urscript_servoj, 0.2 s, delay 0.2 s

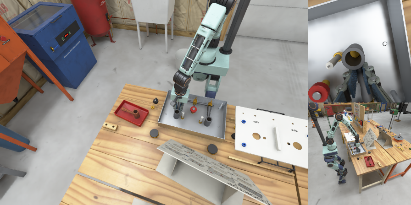R joints -4 29 -21 120 18 34 -29, 430 -99 895, 0 0 -100, -1 -100 0, 15. Torso joints 371. Base. Camera 940 -48 1717, -52 -22 -82, -29 95 -6
servoj([-0.0780, 0.5000, -0.3739, 2.0963, 0.3097, 0.5989, -0.5020])
rq_move(228)
set_torso([0.371])
set_base([0.000, 0.000, 0.0000])

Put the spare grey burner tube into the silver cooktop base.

servoj([-0.0789, 0.4997, -0.3745, 2.0960, 0.3084, 0.6006, -0.5003])
rq_move(200)
